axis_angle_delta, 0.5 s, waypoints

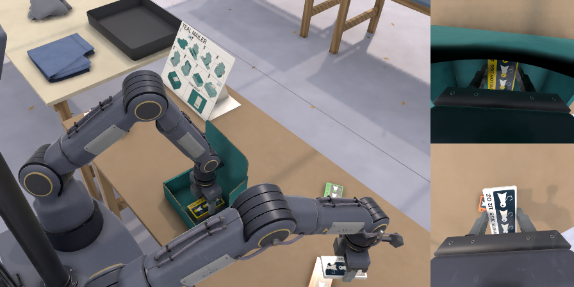R 597 -360 127, 0 0 -100, -60 -80 0, 57. L 448 71 32, 0 0 -100, 0 -100 0, 57. Base. Camera 31 -587 1098, 40 58 -71, 82 -57 0

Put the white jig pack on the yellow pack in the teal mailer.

right position: -0.9 0.9 0.0; rotation: 0.04 0.08 1.00 0.8; gripper: 5.2
left position: -0.1 0.0 0.4; rotation: 0.21 0.95 0.23 0.1; gripper: 7.5
base: 0.0 0.0 0.0
